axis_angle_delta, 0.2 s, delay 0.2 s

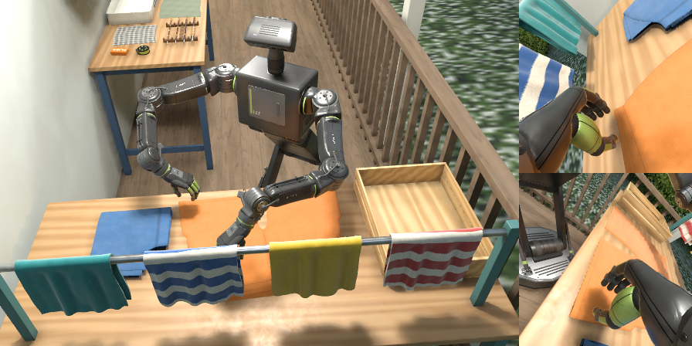R 460 -159 874, 0 1 -100, -51 86 1, 40, tips 15 19 124, 21 75 126, 4 74 126, -12 75 122, -27 77 109. L 672 190 927, 12 17 -98, -80 61 0, 40, tips 14 -19 124, 21 -74 126, 4 -75 125, -12 -75 122, -27 -77 109. Base. Camera 1426 765 2119, -64 -39 -66, -50 87 -3

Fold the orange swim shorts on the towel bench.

right position: 0.1 -0.1 -1.6; rotation: -0.10 -0.78 0.62 0.1; gripper: 4.0; thumb: 0.0 0.0 0.0; index: 0.0 0.0 0.0; middle: 0.0 0.0 0.0; ring: 0.0 0.1 0.0; little: 0.0 0.0 0.0
left position: 3.3 -0.6 -5.2; rotation: 0.17 -0.24 -0.96 5.7; gripper: 4.0; thumb: 0.0 0.0 0.0; index: 0.0 0.1 -0.1; middle: 0.0 0.1 0.0; ring: 0.0 -0.1 0.0; little: 0.0 0.0 0.0
